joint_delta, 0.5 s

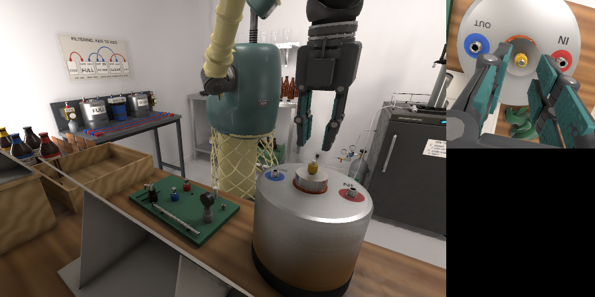R joints 140 0 -6 79 10 -65 45, 856 -251 1102, -6 9 -99, 81 59 1, 30. Torso joints 609. Camera 1137 -520 1219, -88 28 -38, 31 95 -1

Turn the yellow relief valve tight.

R513523549533395564271500
